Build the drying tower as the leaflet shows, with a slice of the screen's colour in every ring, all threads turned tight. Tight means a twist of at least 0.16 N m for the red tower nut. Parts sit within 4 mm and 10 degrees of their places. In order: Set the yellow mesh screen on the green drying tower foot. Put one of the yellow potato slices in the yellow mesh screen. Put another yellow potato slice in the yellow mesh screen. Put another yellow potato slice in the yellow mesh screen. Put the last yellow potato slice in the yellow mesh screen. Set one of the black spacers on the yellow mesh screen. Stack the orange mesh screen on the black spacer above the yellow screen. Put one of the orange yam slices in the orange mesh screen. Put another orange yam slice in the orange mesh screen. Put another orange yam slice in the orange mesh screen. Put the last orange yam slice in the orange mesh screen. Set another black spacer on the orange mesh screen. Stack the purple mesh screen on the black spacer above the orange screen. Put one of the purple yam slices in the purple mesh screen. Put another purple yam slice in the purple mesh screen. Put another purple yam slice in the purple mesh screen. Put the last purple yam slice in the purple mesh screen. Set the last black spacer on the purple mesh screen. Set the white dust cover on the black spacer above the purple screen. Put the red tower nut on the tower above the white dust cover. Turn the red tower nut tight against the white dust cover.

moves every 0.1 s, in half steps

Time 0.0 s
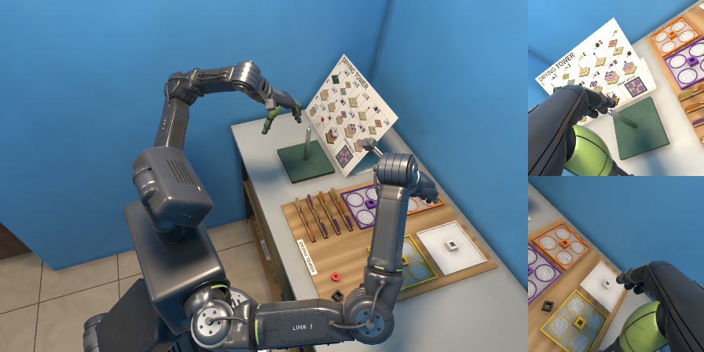C550 R586679379500600500589501546096t515488623i521606624m504606625r487607622l472604602e550676308 L513680452499600500411500455096t515512623i521394624m504394625r487393622l472396602e433666479

R498498498 L498498498
R498494498 L498494498
R498484498e500488500 L498484498e500486500
R498472498e500474500 L498470498e500472500
R498460498e500462500 L498460498e502462500
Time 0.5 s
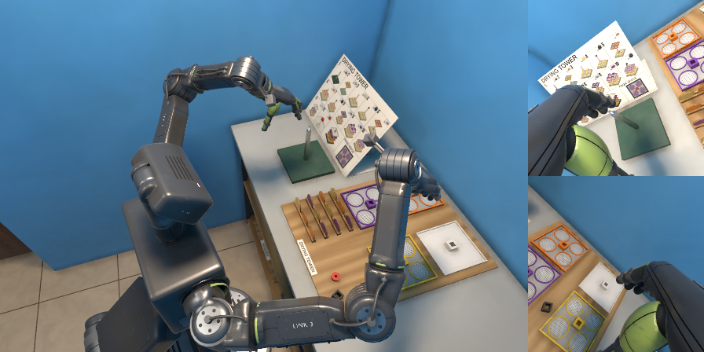C550 R586675379500600499589501546096t515488623i521606624m504606625r487607622l472604602e550673309 L513676452499600500411499455096t515512623i521394624m504394625r487393622l472396602e433663479

R498452498e500454502 L498452498e502458498
R498446498e498452504 L500446498e504454498
R498452498e500456504 L498452498e502456498
R498456498e500460502 L498458498e500460500
R498458498e500460502 L498458498e502462500
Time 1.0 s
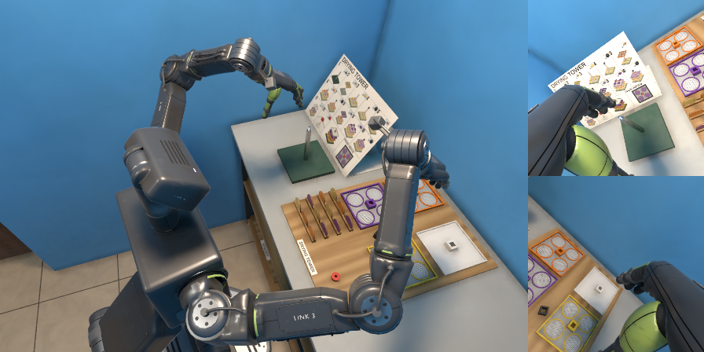C550 R586662379500600499589501546096t515488623i521606624m504606625r487607622l472604602e550661309 L513664452499600500411500455096t515512623i521394624m504394625r487393622l472396602e434651479

R498460500e500462500 L498460498e502462500
R498460500e500462500 L498460498e500460500
R498458498e500462500 L498458498e500460500
R498458498e500460500 L498456498e502460500
R498458498e500462500 L498460498e502462502
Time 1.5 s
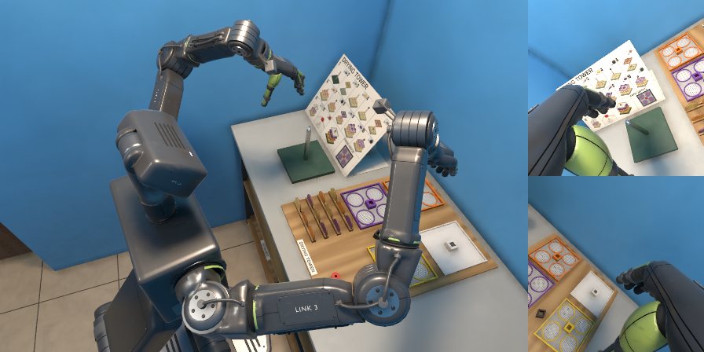C550 R586651379500600499589501546096t515488623i521606624m504606625r487607622l472604602e550650309 L513653452499600500411500455096t515512623i521394624m504394625r487393622l472396602e434640479

R498456498e500460500 L498458498e500460500
R498458498e500462500 L498458498e500460500
R498458498e500462500 L498458498e502460500
R496464498e502464498 L498462498e500462502
R498474498e502472496 L498472498e498468504
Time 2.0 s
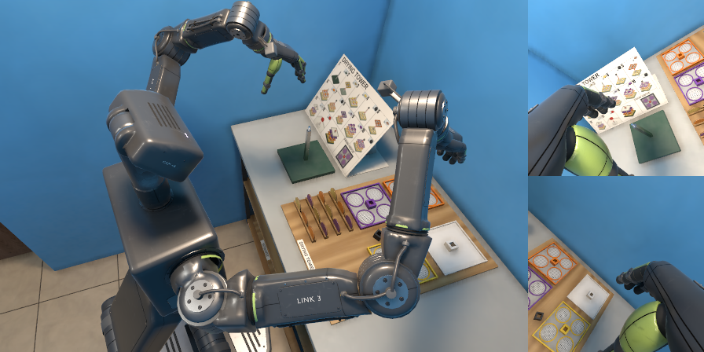C550 R586641380500600499589500546096t515488623i521606624m504606625r487607622l472604602e550640309 L513642452499600500411500455096t515512623i521394624m504394625r487393622l472396602e434629479

R498488498
L498496498
R498498496
hold
hold
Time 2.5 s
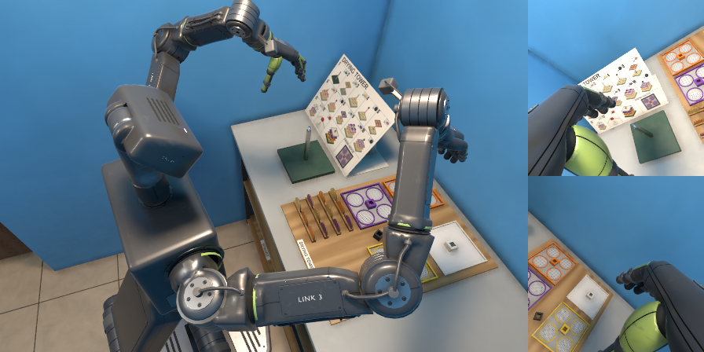C550 R586641379500600499589501546096t515488623i521606624m504606625r487607622l472604602e550638308 L513642452499600500411499455096t515512623i521394624m504394625r487393622l472396602e433627479

hold
R498498500
R496498502502500502500
R493500505506502505500
R491500509510502505500e500500496
R487502513513502507500e501498494
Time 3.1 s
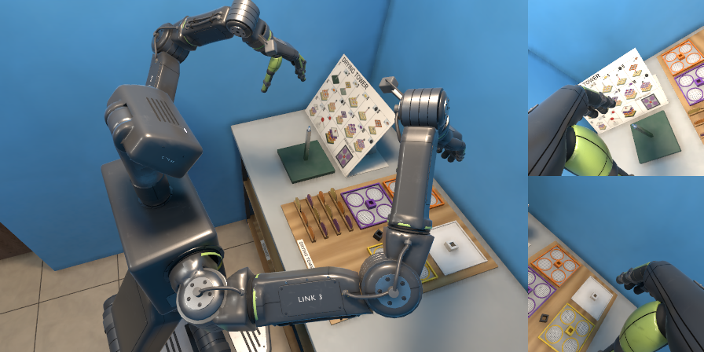C550 R585641381497600503589501546096t515488623i521606624m504606625r487607622l472604602e550638308 L513642452499600500411499455096t515512623i521394624m504394625r487393622l472396602e433627479

R485502515515504511500e500500496
R480504520517506516500e500502498
R478502524520506518500e500500496
R473500528524506522500e500500496
R469500529526508526500e499502490
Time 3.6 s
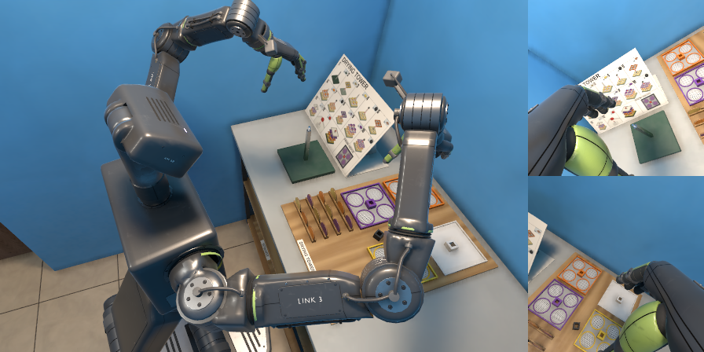C550 R580642387485597518590506542096t515488623i521606624m504606625r487607622l472604602e550638306 L513642452499600500411500455096t515512623i521394624m504394625r487393622l472396602e433627479

R467500529527512531500e501502492
R463496531529514537500e501502492
R461494533530514543500e501504492
R459490532530516547500e499502488
R457486532529520553500e499502488
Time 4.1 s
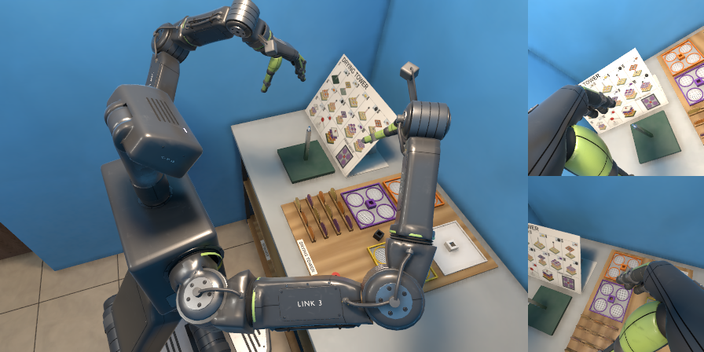C550 R569641399456576548589530535096t515488623i521606624m504606625r487607622l472604602e550639303 L513642452499600500411499455096t515512623i521394624m504394625r487393622l472396602e433627479

R455480530529522559500e499502488
R457476528528522565500e499504486
R460470525528524571500e499504484
R466466521525528579500e499504484
R472464518520528586500e499506486
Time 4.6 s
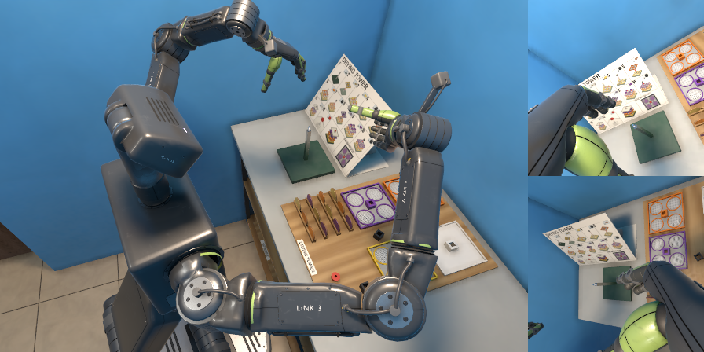C550 R557632408438524575563571530096t515488623i521606624m504606625r487607622l472604602e550639299 L513642452499600500411500455096t515512623i521394624m504394625r487393622l472396602e433627479

R479460514518528592500e499506486
R487458511515528598500e499502486
R497458506511528605500e498504482
R510460501508528611500e498508480
R520464500508528613500e498504482
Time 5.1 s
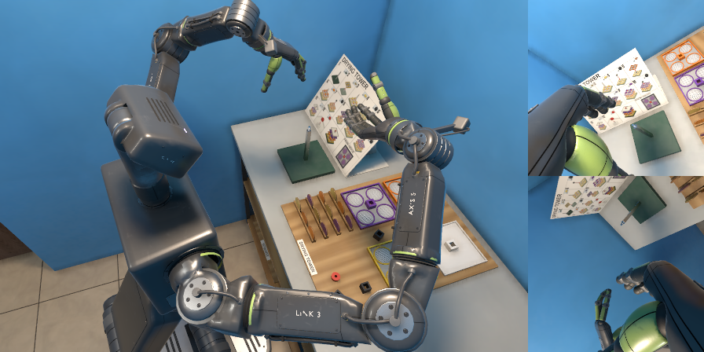C550 R557619411468465588488594533096t515488623i521606624m504606625r487607622l472604602e549640294 L513642452499600500411500455096t515512623i521394624m504394625r487393622l472396602e433627479

R528464502508526615500e497502486
R534462507508526613500e499498494
R537462509510528611500
R539466510512528610500
R544478506514526612500
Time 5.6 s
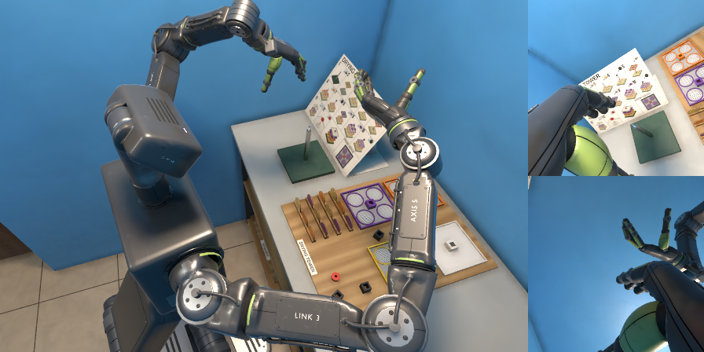C550 R570610414537460584423537552096t515488623i521606624m504606625r487607622l472604602e548639291 L513642452499600500411500455096t515512623i521394624m504394625r487393622l472396602e433627479

R544488500516524614500
R547502494518524614500
R547512490520524612500
R545524486524526613500
R542534482526528611500e496490498
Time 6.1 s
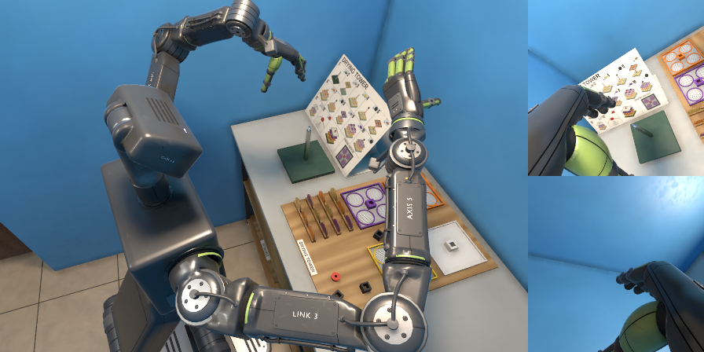C550 R584613412573510567446448566096t515488623i521606624m504606625r487607622l472604602e547637290 L513642452499600500411500455096t515512623i521394624m504394625r487393622l472396602e433627479

R538536475529530607500e494484495
R535512463534536593500e490474495
R531478451534542573500e484458497
R521444440531546555500e476444496
R512430431530548545500e470438495
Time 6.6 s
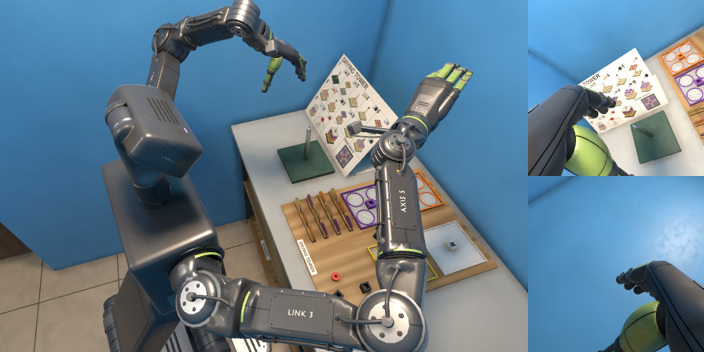C550 R594615401569550553524416548096t515488623i521606624m504606625r487607622l472604602e544628288 L513642452499600500411499455096t515512623i521394624m504394625r487393622l472396602e433627479

R503432424531550539500e466438493
R495438417531550535500e464442493
R488446415529548533500e463446491
R483456416527546531500e464452493
R484476432515542529500e480468504 L498498498
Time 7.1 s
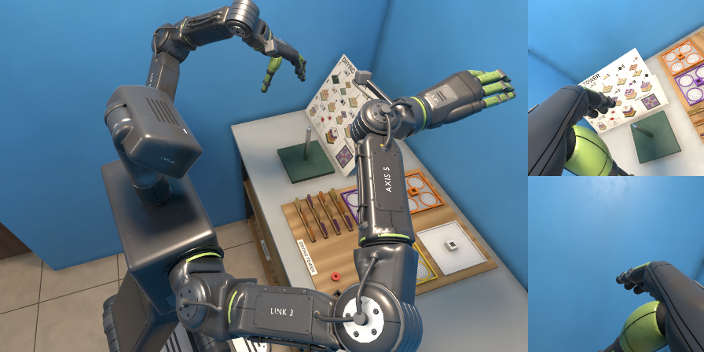C550 R592601379570561538564424504096t515488623i521606624m504606625r487607622l472604602e534613285 L513642452499600500411499455096t515512623i521394624m504394625r487393622l472396602e434627479

R493514467495526532500e508496527
R504544502477508534500e528520543
R509562517471496536500e536534547
R504564518471490534500e534538543
R499560514473486532500e533540539
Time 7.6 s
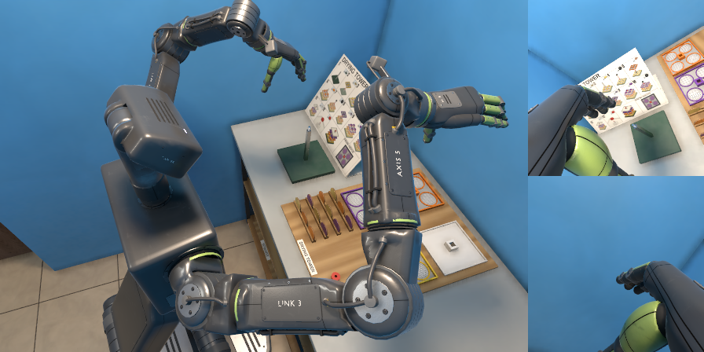C550 R592611377552582521584445506096t515488623i521606624m504606625r487607622l472604602e540618295 L513642453499600500411499455096t515512623i521394624m504394625r487393622l472396602e434627479

R495556508477484532500e529540535
R493556505479484530500e525538532
R491554505481482528500e521538530
R491550505484482527500e518536528
R492546503486482525500e516534524
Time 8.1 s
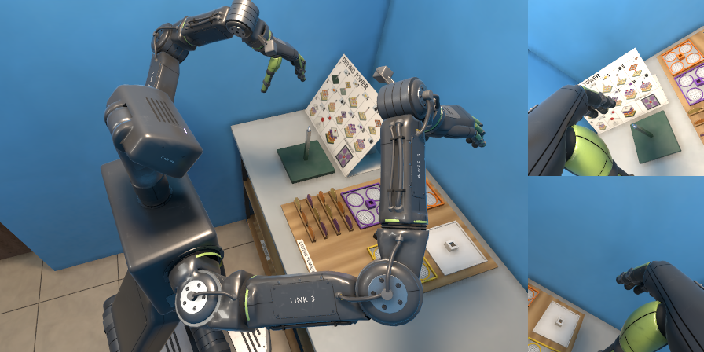C550 R590628379524597509592475528096t515488623i521606624m504606625r487607622l472604602e546628302 L513642452499600500411500455096t515512623i521394624m504394625r487393622l472396602e433627479

R490540501488484523500e512530519
R490534501490486519500e510526519
R490528499493486515500e509522515
R492522499495488514500e507518513
R494516497497492512500e505514510
